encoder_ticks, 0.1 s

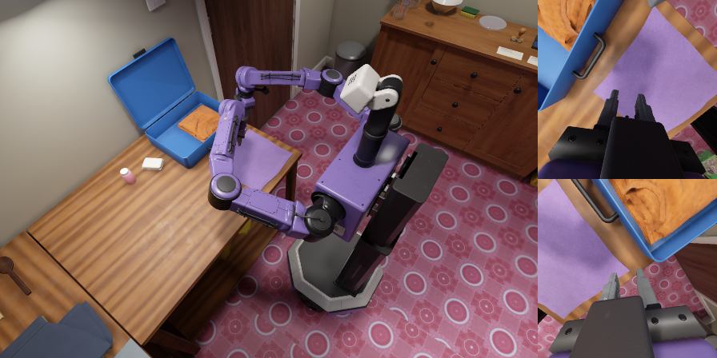R joints 95 19 97 64 -58 -109 17, 638 -78 121, 17 9 -98, 89 -45 11, 31. L joints 108 27 80 86 -50 -96 25, 566 64 121, 17 -9 -98, -88 -47 -11, 31. Torso joints 606. Base. Camera -75 630 1085, 35 -43 -83, -80 -60 -3
3127,2263,3153,2780,1389,811,2236,31,3279,2354,2958,3032,1475,955,2333,31,606,0,0,2048

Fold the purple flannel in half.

3143,2264,3121,2778,1416,802,2382,31,3331,2373,2918,3138,1507,962,2546,31,606,0,0,2048
